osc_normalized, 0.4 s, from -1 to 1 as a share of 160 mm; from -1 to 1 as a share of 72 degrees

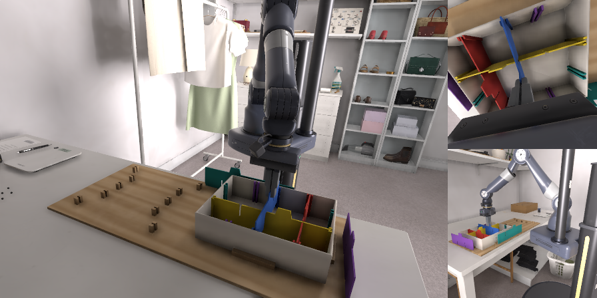R 446 321 120, 1 0 -100, 33 -94 0, 2. Base. Camera 955 624 452, -68 -64 -36, -69 72 4

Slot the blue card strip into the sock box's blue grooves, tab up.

[-0.003, 0.000, -0.130, 0.000, 0.000, 0.000, 0.99, 0.000, 0.000, 0.000]
